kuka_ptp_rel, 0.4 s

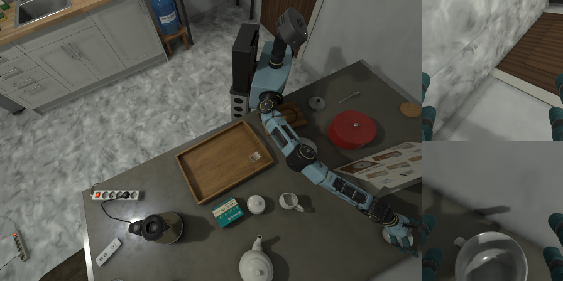R joints 105 55 -124 44 118 -21 82, 715 -597 868, 85 -19 -50, -22 -98 0, 104, tips 19 -60 131, 19 60 131, -19 60 131, -19 -60 131. L joints 34 74 -124 101 12 -74 16, 80 567 466, -8 77 -63, -24 60 76, 112, tips 19 66 131, 19 -66 131, -19 -66 131, -19 66 131. Torso joints 494. Base. Camera 70 -780 1781, -24 36 -90, 94 32 -13

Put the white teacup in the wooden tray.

R: PTP_REL {A1 -7.29, A2 0.86, A3 5.08, A4 -0.27, A5 2.99, A6 3.37, A7 -5.57}
R: GRIP(103.7)
